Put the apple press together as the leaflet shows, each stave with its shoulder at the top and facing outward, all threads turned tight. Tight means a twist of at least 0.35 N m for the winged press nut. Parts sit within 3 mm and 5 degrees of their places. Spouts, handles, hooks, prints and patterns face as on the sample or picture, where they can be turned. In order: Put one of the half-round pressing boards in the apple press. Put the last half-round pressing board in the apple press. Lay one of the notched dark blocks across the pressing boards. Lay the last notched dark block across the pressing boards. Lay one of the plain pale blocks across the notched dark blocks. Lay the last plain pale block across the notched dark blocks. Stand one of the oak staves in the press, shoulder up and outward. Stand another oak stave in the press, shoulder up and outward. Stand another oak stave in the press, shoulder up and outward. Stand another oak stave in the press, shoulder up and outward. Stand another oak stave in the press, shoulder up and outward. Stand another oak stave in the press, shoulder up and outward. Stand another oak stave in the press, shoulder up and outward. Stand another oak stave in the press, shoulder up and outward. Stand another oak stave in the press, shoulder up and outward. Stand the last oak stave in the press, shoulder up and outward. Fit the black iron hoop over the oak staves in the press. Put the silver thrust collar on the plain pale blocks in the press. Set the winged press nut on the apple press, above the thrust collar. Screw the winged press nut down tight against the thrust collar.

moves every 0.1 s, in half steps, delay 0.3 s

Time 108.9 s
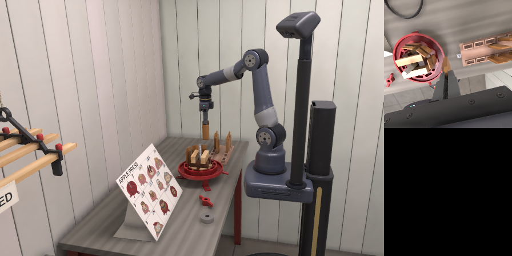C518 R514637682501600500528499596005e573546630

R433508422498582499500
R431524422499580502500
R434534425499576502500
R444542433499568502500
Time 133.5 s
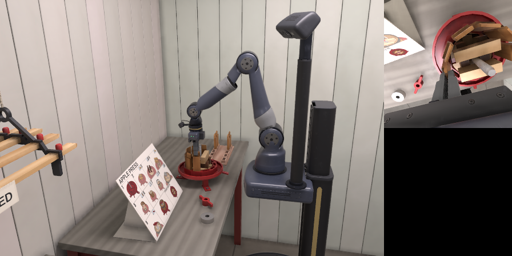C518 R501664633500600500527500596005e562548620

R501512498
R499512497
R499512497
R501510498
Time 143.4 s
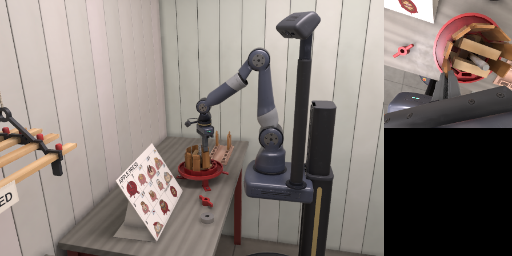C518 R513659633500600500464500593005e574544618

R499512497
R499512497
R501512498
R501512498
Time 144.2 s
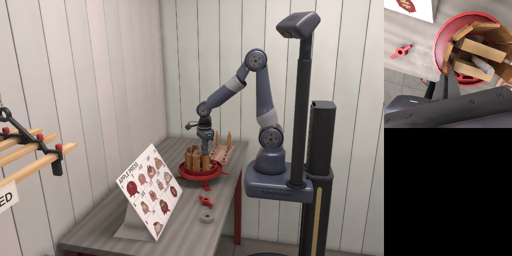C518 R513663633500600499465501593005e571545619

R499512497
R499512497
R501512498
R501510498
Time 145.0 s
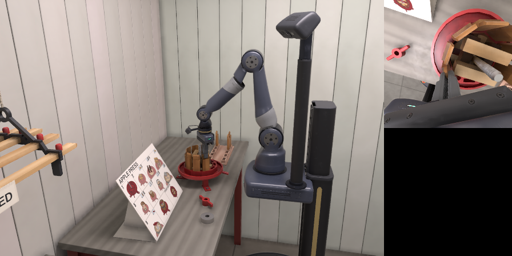C518 R513668633500600500464500593005e567546620

hold
R501502498500502500515
hold
R499502497500500500500
R499500497
R501496498
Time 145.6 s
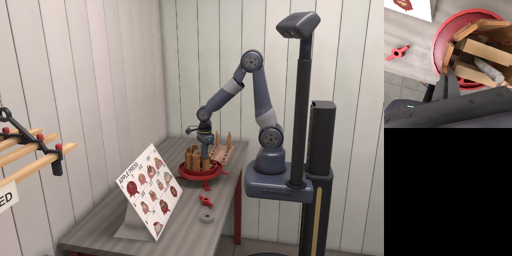C518 R513668633500600499465500594005e567546620

R501488498
R502476501
R504462508500498500500
R508462524500492500500
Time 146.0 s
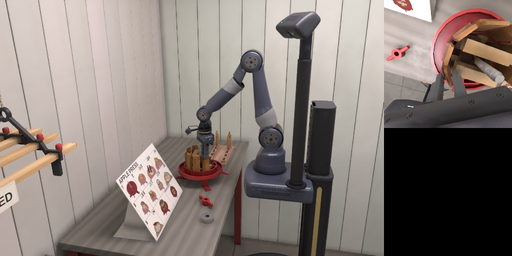C518 R513668633500600499465500594020e567546620

R519476554500486500500
R532492582500480500500
R540504602503476499500
R544512614503472499500
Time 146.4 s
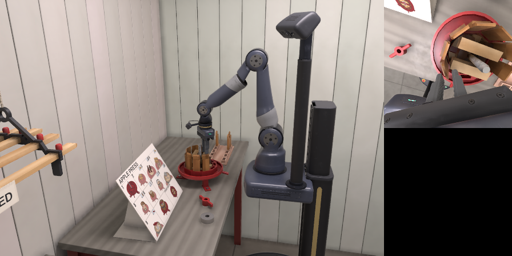C518 R514661636499600499462501593020e573545619

R542514618503470499500
R544514620502470501500
R544514618502472501500
R546514619503472499500
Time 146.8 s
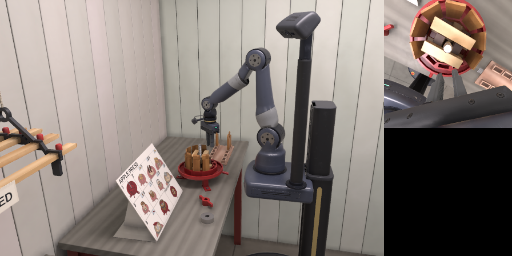C518 R521661657500600499447501585020e574545624

R545514616503470499500
R546516619503470499500
R546516619503470499500
R543514616503470499500
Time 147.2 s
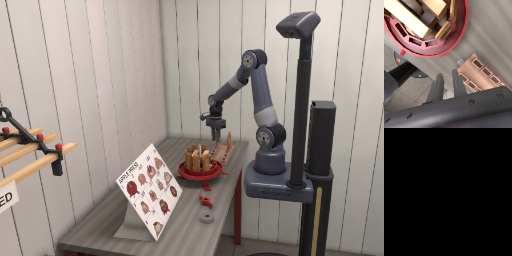C518 R531664682499600499430500572020e572548636

R545514616503472499500
R544514618503472499500
R543514616503472499500
R542516611503472499500
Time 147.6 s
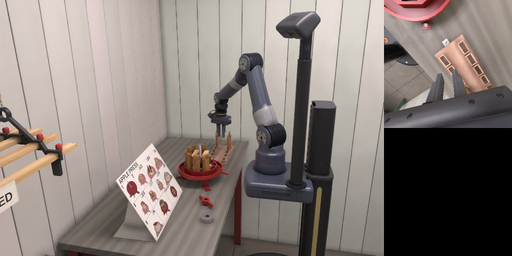C518 R540667708499600499416500554020e571553651

R536518594502476501500
R527520572502482501500
R515518542501490498500
R506512517501494498500
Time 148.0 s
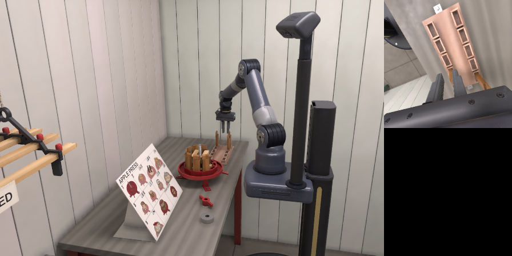C518 R549670734500600499406500535020e572562667

R501508503502498501500
hold
hold
hold
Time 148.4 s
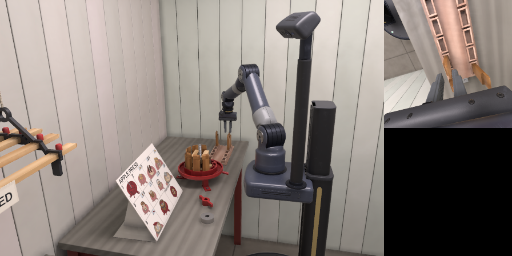C518 R553673744500600499403500526020e573569675

R500508500
R500516500
R501526498
R499532497
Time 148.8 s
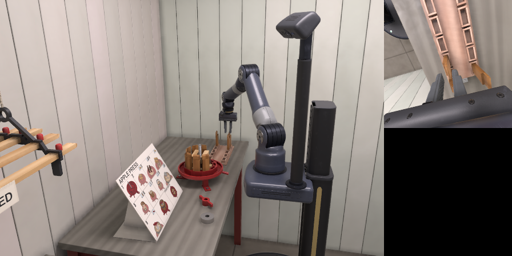C518 R553674744500600500404500526020e573569675

R499528497
R501518498
R501510496
hold
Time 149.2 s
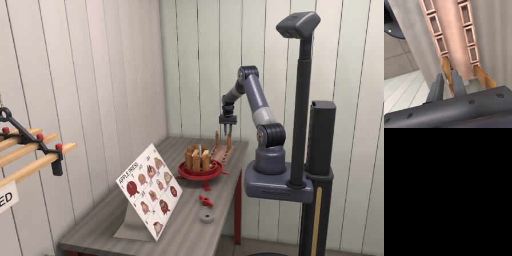C518 R553680745500600500404500526020e572571678

hold
R500498500500500500480
hold
hold
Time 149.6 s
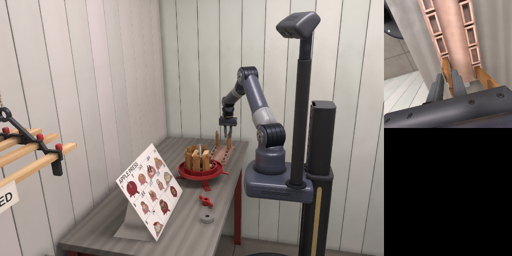C518 R553682745500600500404500526020e572572679

R499500496
hold
hold
hold
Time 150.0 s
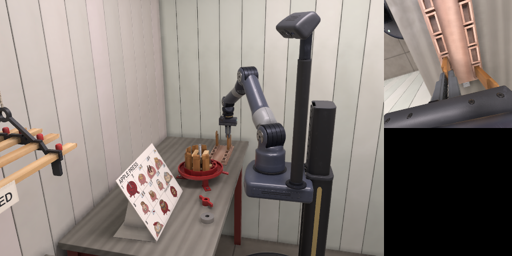C518 R553682745500600500404500526005e572572679

hold
R501492498
R499482496
R495468483
R491460467500502500500
R481460436500506500500
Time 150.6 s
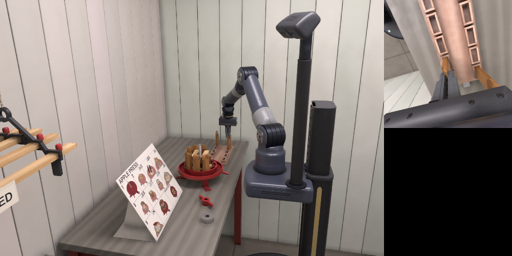C518 R553681745500600500404500526005e572572678

R472466409500508500500
R468470390500508500500
R466472383498510499500
R466474383498510499500
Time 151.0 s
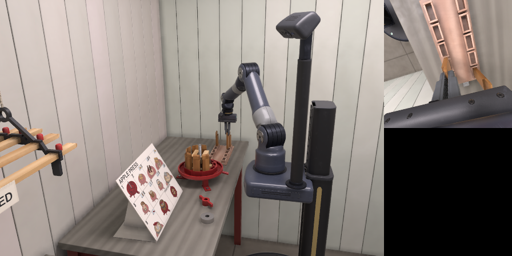C518 R551674738500600500404500528005e572565671

R464474383499510502500
R465472381499510502500
R464472378498510499500
R463474380498510499500
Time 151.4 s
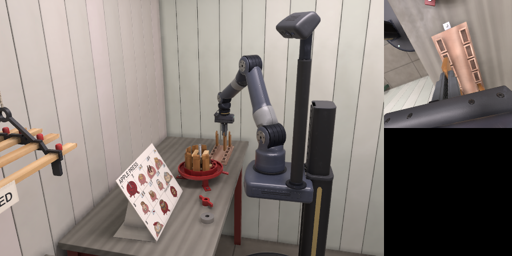C518 R544667714500600500406500535005e572554654

R463474380498510499500
R464474383497510501500
R465472381499510502500
R464472383500510500500
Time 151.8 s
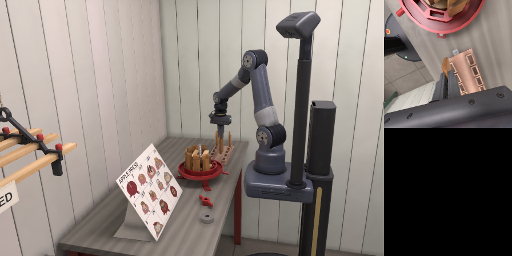C518 R537662688500600501409500542005e574547636

R464474383498510499500
R464480389497510501500
R467488397497508501500
R474506425498506499500
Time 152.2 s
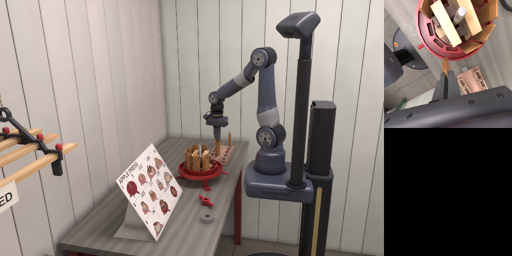C518 R529656663500600501413499549005e581544621

R482524457
R488528481
R494520494
R496512499
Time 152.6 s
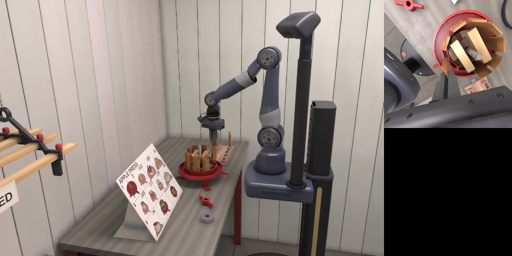C518 R523653642500600501416500554005e585543616

R498506499
R499504497
hold
hold
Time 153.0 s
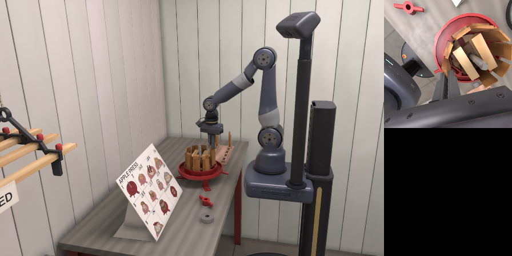C518 R522658640500600500416500555005e581544618

hold
R500502500499502502500
R500506500497502503500
R500508500495500502500
R499510497
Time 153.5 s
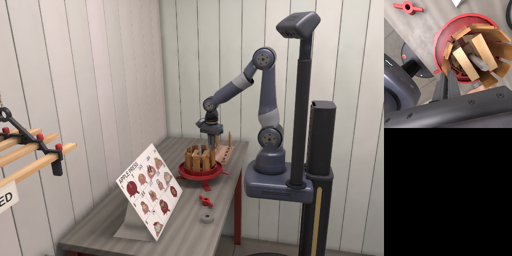C518 R522658640500600500416500554005e580544618

R499512497
R501512498
R501512498
R499512497
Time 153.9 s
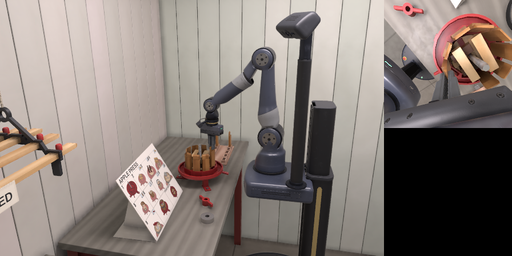C518 R522660640499600497417500555005e580544618

R499512497
R499512497
R499512497
R499510497
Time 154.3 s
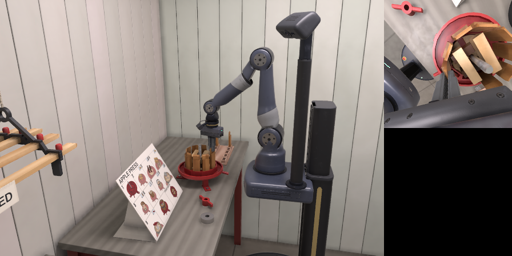C518 R522663640499600497416501555005e577544619

R499510497
R501512498
R501514498
R499512497
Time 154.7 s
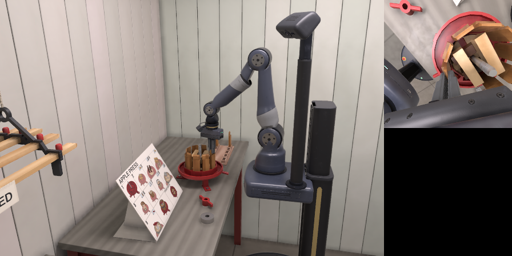C518 R522665640499600497416501555005e575544620

R499510497
R499508497
hold
hold
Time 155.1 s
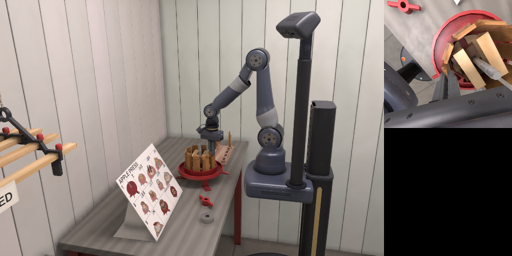C518 R522667640499600497416500555005e573545621

R500502500500500500515
hold
hold
hold
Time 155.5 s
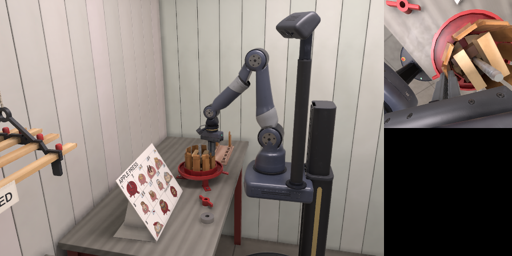C518 R522668640499600497416501555005e573545621

R499496496
R499488496
R499476502
R502462511
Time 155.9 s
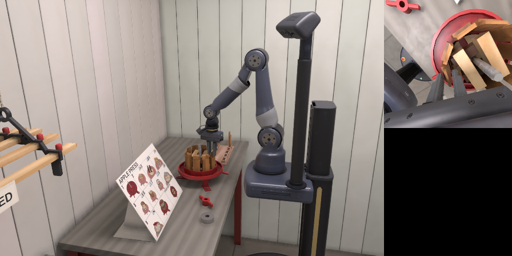C518 R522668640499600497416501555020e572545621

R504460529500498500500
R507474562500494500500
R511492593501492498500
R513506616503492499500
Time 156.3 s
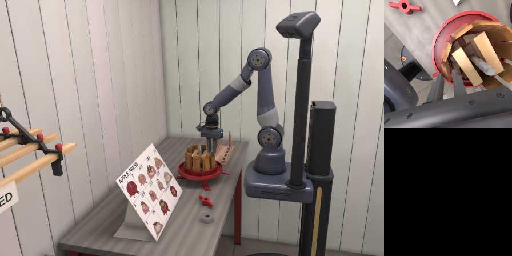C518 R522663641499600497416501555020e577544620

R516512625503492499500
R517514630503490499500
R516514631502490501500
R516516631502490501500
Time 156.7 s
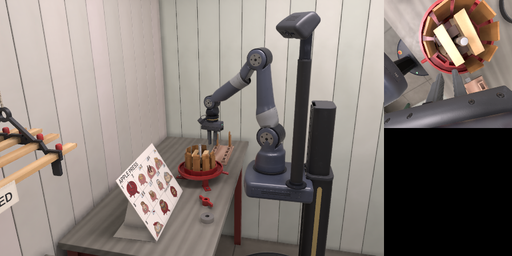C518 R524660660499600497414501551020e575545625

R517516630504490499500
R517514630504490499500
R517514630503490499500
R517514630503490499500
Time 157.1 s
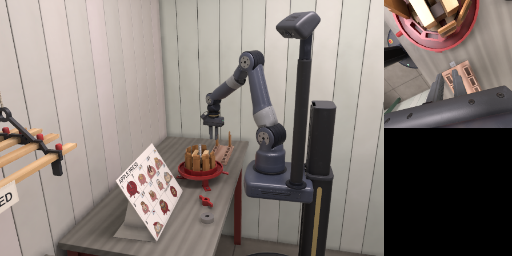C518 R527663688499600497410500544020e569549640

R516514631503490499500
R517514630503490499500
R515514629503492499500
R515514627504492501500
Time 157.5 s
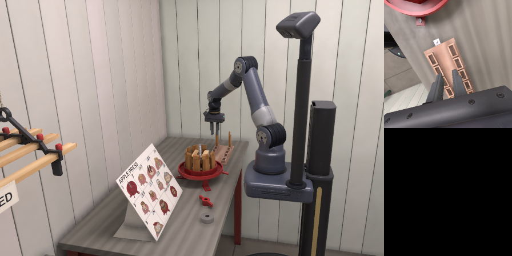C518 R530666716499600498407500537020e565558657

R514516620504490501500
R512520607502492501500
R509520580503494499500
R505516544
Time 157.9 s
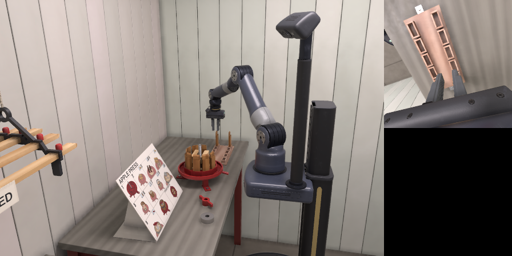C518 R534669745500600499405500531020e564572675

R502512518502498501500
R501508504
hold
hold
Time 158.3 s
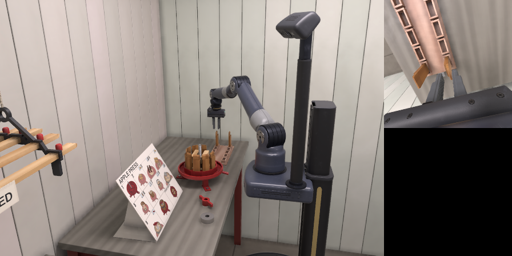C518 R536673763500600499404500527020e564586687

R501508498
R500518500
R500528500
R501530498
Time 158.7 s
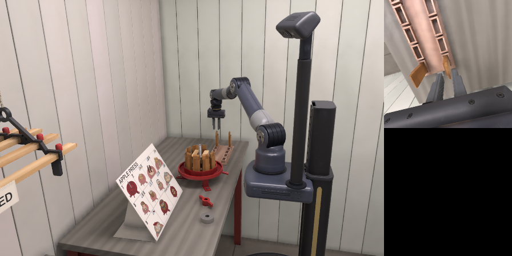C518 R536674764500600500403500526020e564587688

R501526498
R501520498
R501512498
hold
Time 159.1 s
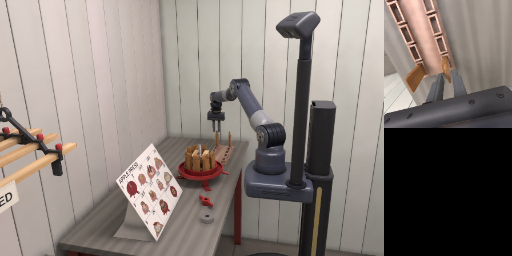C518 R536679764500600500403500526020e563590689

hold
R499498496500500500480
hold
hold
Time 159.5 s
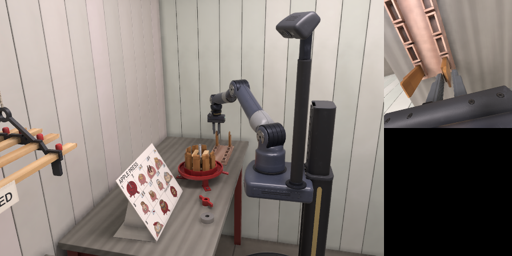C518 R536682764500600500403500526020e563591690

hold
hold
hold
hold
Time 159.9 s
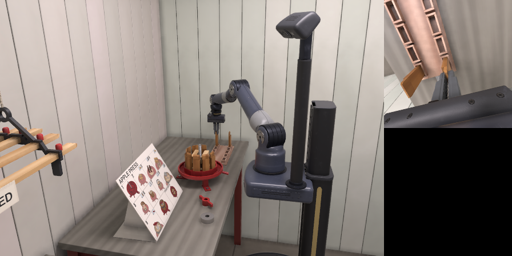C518 R536682764500600500403500526005e563591690

hold
R501488498
R501476496
R501458492
R499448485
R495448460500496500500
R494460430500494500500
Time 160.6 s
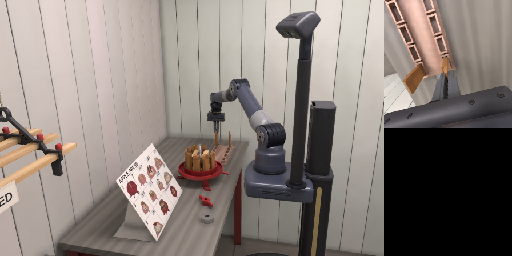C518 R536678764500600500403500526005e563590689

R489472400500492500500
R489480385500492500500
R487484378500490500500
R488484376498490499500
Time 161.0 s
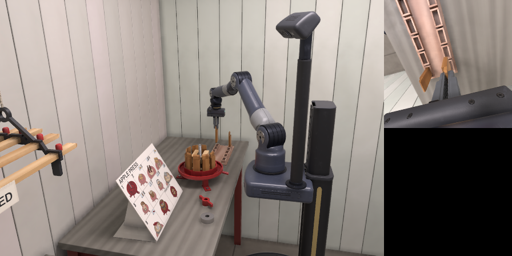C518 R535669753499600500403499523005e564579682

R488484374498490499500
R488484376498490499500
R486484374498490499500
R488486376500490500500
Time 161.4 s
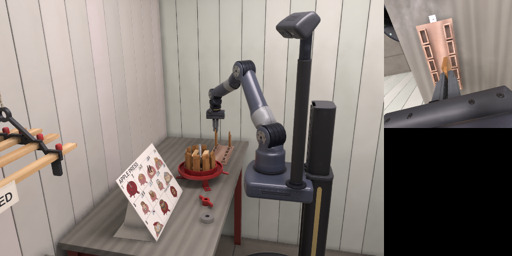C518 R532665727500600500401500516005e565563665

R488486376500490500500
R486484374498490499500
R486484376498490499500
R487484378497490501500
